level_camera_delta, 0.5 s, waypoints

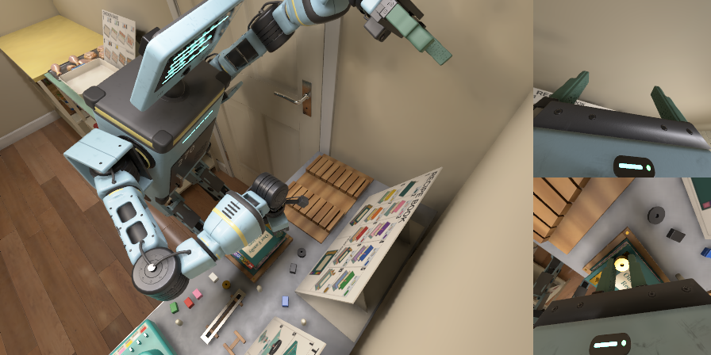R -58 749 408, -1 100 0, 33 1 -94, 22. L 231 225 416, 45 34 -83, -63 -54 -56, 110. Base. Camera 811, -9 77 63, 99 12 0

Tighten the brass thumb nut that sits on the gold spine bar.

R501500499500626501478 L500500500 B500500500
